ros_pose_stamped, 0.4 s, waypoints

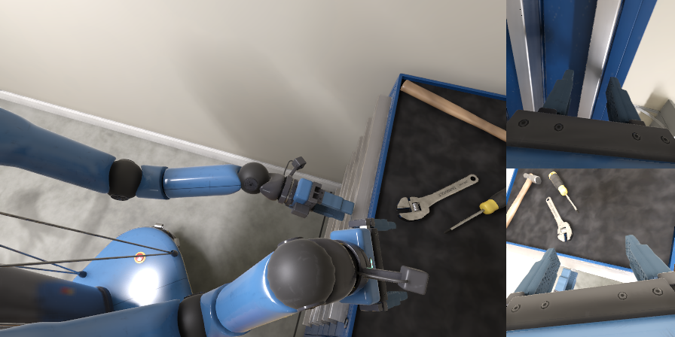R 702 -272 1141, 70 -6 -71, -28 -94 -20, 94. L 743 -123 918, 76 -62 -17, 13 -11 99, 48. Camera 493 -302 1700, 11 42 -90, 94 -35 -5
right_pose: {position: {x: 0.7018, y: -0.2720, z: 1.1406}, orientation: {x: -0.908, y: 0.173, z: -0.380, w: 0.039}}
right_gripper: {position: 0.0940}
left_pose: {position: {x: 0.7431, y: -0.1226, z: 0.9176}, orientation: {x: 0.690, y: 0.327, z: 0.276, w: 0.583}}
left_gripper: {position: 0.0476}

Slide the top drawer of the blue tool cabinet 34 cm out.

right_pose: {position: {x: 0.7018, y: -0.2719, z: 1.1403}, orientation: {x: -0.908, y: 0.173, z: -0.380, w: 0.039}}
left_pose: {position: {x: 0.7647, y: -0.1380, z: 0.9153}, orientation: {x: 0.660, y: 0.316, z: 0.295, w: 0.615}}
